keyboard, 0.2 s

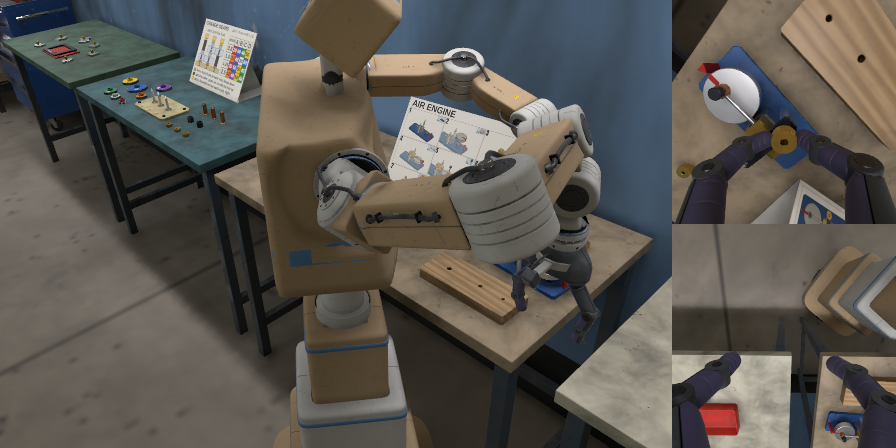R 284 637 669, 0 100 0, -63 0 77, 80, tips 0 -49 146, 0 48 147. L 388 822 1136, 0 100 0, -100 0 6, 20, tips 0 19 145, 0 -18 146. Base. Camera 1794, -4 55 83, 100 7 0

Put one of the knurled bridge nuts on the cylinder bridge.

L> a1 f4 s1 x15
